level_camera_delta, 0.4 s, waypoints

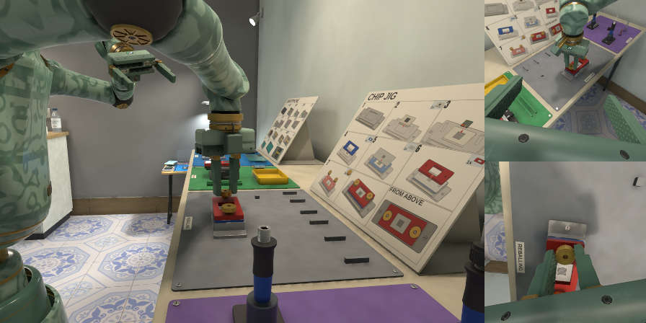R -32 165 585, 0 100 0, 88 0 47, 25. L -230 -60 771, 68 50 -54, -69 21 -69, 110. Camera 220, 0 18 98, 100 -2 0

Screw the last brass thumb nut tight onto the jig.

R500500499501610500494 L500500500
